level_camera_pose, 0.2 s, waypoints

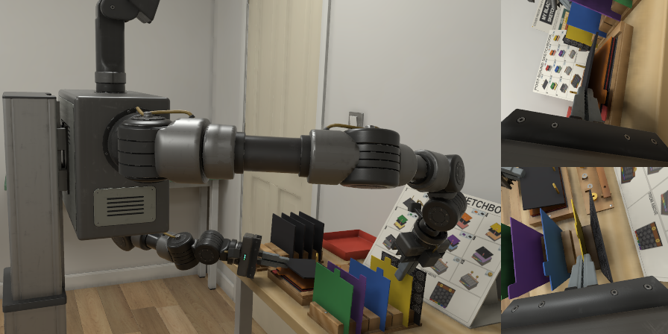R 360 431 1120, -21 86 46, 92 2 39, 1. L 109 491 1335, 98 13 -12, -14 99 -6, 3. Base. Camera 544, 1 17 99, 100 -3 0
R590608530479586546592502539001 L527623584598513488486599494003 B500500500

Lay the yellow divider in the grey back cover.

R590608530479586546592502539000 L527624584598514488486599494000
